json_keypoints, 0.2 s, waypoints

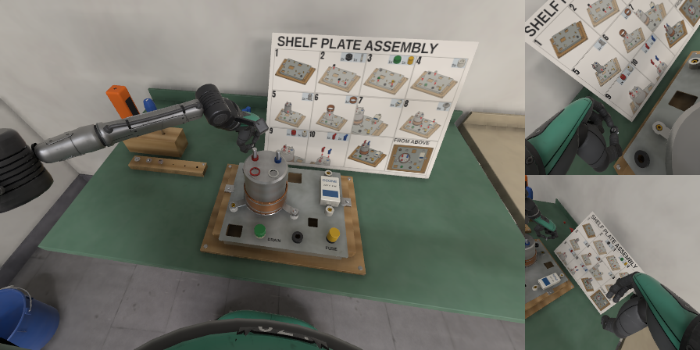R 430 -333 410, 0 0 -100, 94 34 0, 31, tips 15 24 124, 24 70 126, 6 70 125, -10 40 66, -22 39 59. L 561 114 104, 0 1 -100, -93 37 0, 4, tips 18 -32 107, 18 -59 108, 7 -44 65, -10 -42 58, -22 -41 53. Base. Head 8 48. Camera 104 11 558, 61 9 -78, 14 -99 -1
{"right": {"points": [430.5, -332.4, 529.6, 406.1, -341.3, 409.7, 454.1, -324.0, 409.5], "thumb": [15.3, 23.7, 124.4], "index": [24.0, 69.7, 125.8], "middle": [6.1, 69.8, 125.0], "ring": [-10.0, 40.1, 66.1], "little": [-21.6, 39.4, 59.4]}, "left": {"points": [561.2, 112.9, 223.9, 549.9, 118.2, 103.9, 572.6, 109.1, 103.8], "thumb": [18.0, -32.5, 106.6], "index": [18.3, -59.5, 108.1], "middle": [6.6, -44.2, 64.9], "ring": [-10.1, -42.1, 57.8], "little": [-21.7, -40.8, 52.5]}, "base": [0.0, 0.0, 0.000], "head": [0.142, 0.839]}

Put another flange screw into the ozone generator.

{"right": {"points": [430.5, -331.9, 529.2, 406.3, -341.4, 409.2, 454.4, -324.0, 409.1], "thumb": [15.0, 23.4, 124.5], "index": [24.0, 70.3, 125.8], "middle": [6.1, 69.9, 124.9], "ring": [-10.0, 40.1, 66.0], "little": [-21.2, 39.6, 58.4]}, "left": {"points": [550.0, 51.4, 223.9, 542.2, 57.8, 103.9, 557.7, 45.1, 103.9], "thumb": [17.6, -35.8, 104.3], "index": [19.2, -54.4, 105.6], "middle": [6.6, -44.4, 65.5], "ring": [-10.2, -42.3, 57.6], "little": [-21.3, -40.5, 53.4]}, "base": [0.4, -0.1, 0.001]}
